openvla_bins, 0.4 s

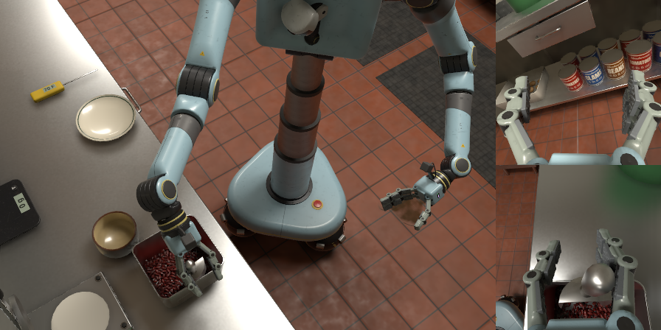R -89 259 1151, 44 87 22, -82 49 -30, 45. L 421 146 1467, -77 61 -18, -50 -41 76, 104. Camera 2168, 1 -54 -84

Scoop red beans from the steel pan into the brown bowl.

110 105 129 102 151 115 111 128 128 128 128 128 128 255
